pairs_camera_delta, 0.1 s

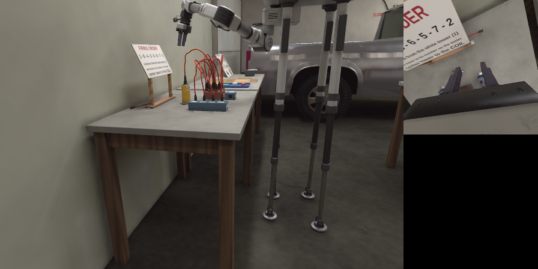R -132 -582 1644, -21 89 40, 42 -29 86, 44. Base. Camera 1102, -3 -95 -31

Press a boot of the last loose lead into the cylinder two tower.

position x=+0 y=+0 z=-1 rotation rx=+0.1 ry=+0.0 rz=+0.0 | base forward=+7 left=-17 turn_left=+0.0
